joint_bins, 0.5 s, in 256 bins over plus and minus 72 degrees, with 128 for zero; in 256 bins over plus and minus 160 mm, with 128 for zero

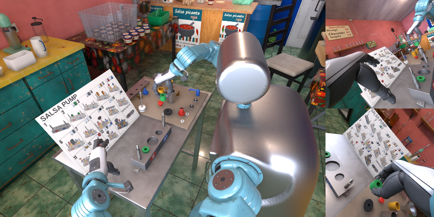R joints 107 59 -72 136 75 -89 65, 443 -194 189, 0 0 -100, 98 18 0, 23, tips 15 28 124, 21 66 125, 4 67 125. L joints 62 78 -51 120 126 -28 -25, 488 193 175, 15 -62 -77, -64 53 -56, 96, tips 15 12 123, 21 -106 124, 4 -106 125. Torso joints 225. Base. Camera 153 509 730, 30 -71 -63, -93 -36 -3

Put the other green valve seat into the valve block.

128 92 117 129 115 117 163 22 128 128 128 128 128 128 128 128 128 128 128 128 128 128 128 129 255 128 128 128 128 128 128 128 128 128 127 128 128 128
